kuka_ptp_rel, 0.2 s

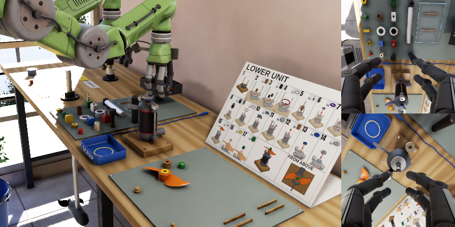R joints -21 36 12 62 125 142 107, 591 3 190, -1 0 -100, 78 63 0, 30, tips 18 -23 146, 18 24 147, -18 23 146, -18 -23 147. L joints 5 2 63 49 119 149 -66, 549 240 224, 0 0 -100, 100 0 0, 65, tips 19 41 146, 18 -41 147, -18 -41 147, -18 41 147. Torso joints 817. Base. Camera 20 -906 555, 52 77 -38, 84 -55 4

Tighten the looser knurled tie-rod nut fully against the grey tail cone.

R: PTP_REL {A1 -0.81, A2 1.26, A3 0.65, A4 -2.97, A5 1.61, A6 -2.67, A7 -15.76}
L: GRIP(65.4)
